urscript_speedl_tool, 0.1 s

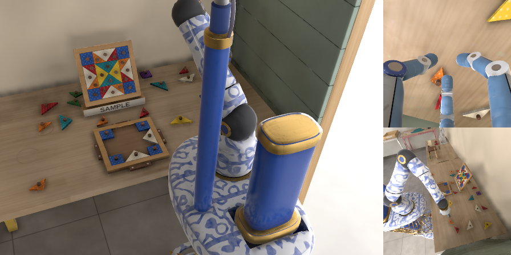R 135 1039 1263, -2 100 -2, -33 2 94, 31, tips 0 -24 147, 20 12 147, -21 12 147. Base. Camera 1107, 3 67 74, 100 -4 0

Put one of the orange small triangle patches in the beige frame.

speedl(in_tool([-0.214, 0.062, 0.034, 0.00, 0.00, -0.06]), a=5)
rq_move(199)
set_thumb([0.000, 0.000, 0.000])
set_index([0.000, 0.000, 0.000])
set_middle([0.000, 0.000, 0.000])
set_base([0.000, 0.000, 0.00])
